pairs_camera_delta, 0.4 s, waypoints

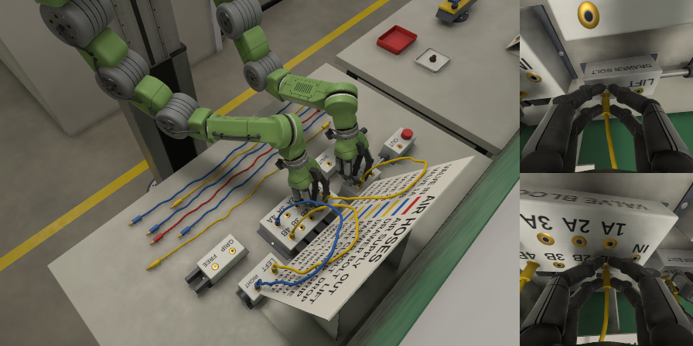R 158 79 986, 40 71 57, 61 -68 42, 4, tips 18 -10 146, 18 10 146, -18 12 147, -18 -12 147. L 281 10 1029, 31 77 57, 80 -53 28, 4, tips 18 10 147, 18 -10 147, -18 -12 147, -18 12 147. Base. Camera 939, -1 -56 -83

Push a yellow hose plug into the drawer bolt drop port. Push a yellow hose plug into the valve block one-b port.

R: position x=+0 y=+1 z=+2 rotation rx=+1.0 ry=-0.9 rz=+0.6 index index_x=+0 index_y=+0 index_z=+0 middle middle_x=+0 middle_y=-28 middle_z=-15 ring ring_x=+0 ring_y=+30 ring_z=-17 | L: position x=+0 y=+1 z=+1 rotation rx=+1.0 ry=-0.5 rz=+0.3 grip=-1 index index_x=+0 index_y=+0 index_z=+1 middle middle_x=+0 middle_y=+32 middle_z=-19 ring ring_x=+0 ring_y=-31 ring_z=-18 | base forward=+0 left=+0 turn_left=+0.0
